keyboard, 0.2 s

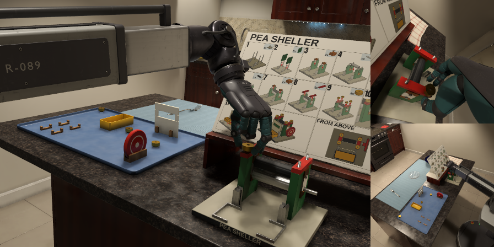R 150 238 673, -1 100 1, 66 1 -75, 35, tips 15 23 122, 24 72 123, 6 72 123, -9 31 78, -18 32 70. Base. Camera 381, 2 29 96, 100 -7 0

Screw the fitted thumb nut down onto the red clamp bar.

> w1 q22 x1
